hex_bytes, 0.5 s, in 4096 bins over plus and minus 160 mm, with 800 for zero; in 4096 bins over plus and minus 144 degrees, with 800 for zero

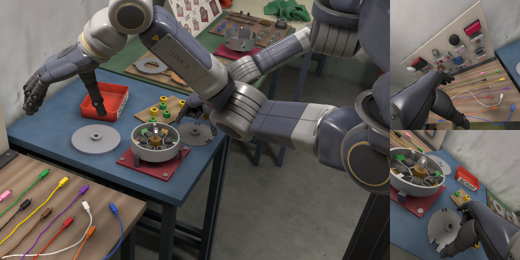R 77 774 1100, 0 100 0, -93 0 38, 71, tips 16 -11 123, 15 106 123, 6 44 74, -10 41 66, -21 39 59. L -183 465 692, 0 100 0, 100 0 -8, 96, tips 15 12 123, 21 -106 124, 4 -106 125, -13 -107 122, -28 -104 102. Base. Camera 803, 6 58 81, 100 -9 0

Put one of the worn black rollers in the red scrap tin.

8008027588008008005447F687B80A7FF7CD810800800800800800800800800800800800800800800800000800800800800800800800800800800800800800800800800800800
